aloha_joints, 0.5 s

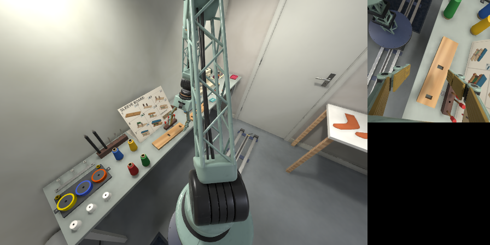R joints 47 41 123 30 30 3, 485 -363 143, 7 31 -95, 97 19 13, 112. Torso joints 218. Base. Camera 30 145 850, 44 -56 -70, -79 -61 0
[0.823, 0.721, 2.140, 0.532, 0.529, 0.046, 0.64, 0.218, 0.000, 0.000, 0.000]

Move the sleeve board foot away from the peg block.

[0.762, 0.822, 2.046, 0.607, 0.671, 0.331, 0.64, 0.218, 0.000, 0.000, 0.000]
